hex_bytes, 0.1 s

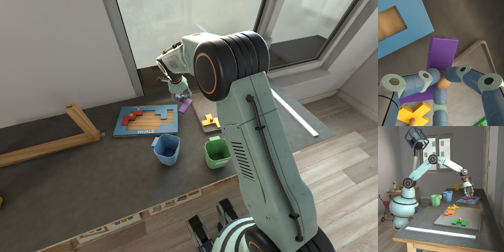R -36 530 616, 14 93 33, 72 -33 61, 11, tips 0 -10 145, 12 7 145, -16 7 146. Base. Camera 636, 0 79 62, 100 0 0

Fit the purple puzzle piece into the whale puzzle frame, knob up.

7FA78B7DB7DA78E945FFF7F37F980580080080080D7F27F0800800800
